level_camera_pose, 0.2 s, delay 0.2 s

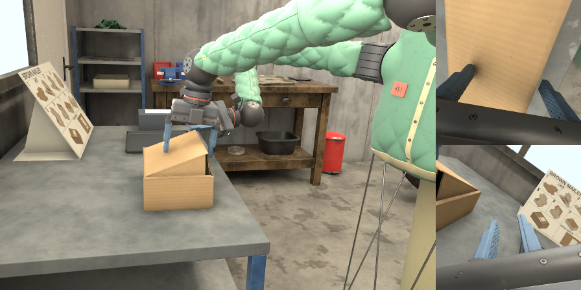R -70 264 1146, -91 7 -42, -34 -71 62, 30. L -64 280 915, -14 99 -3, 97 14 17, 101. Base. Camera 1248, 1 28 96, 100 -4 0
R482566537409507458466429562030 L484570479486599497597514517101 B500500500

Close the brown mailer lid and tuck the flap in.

R461568550416522451468406513030 L485574479500600499598500518100
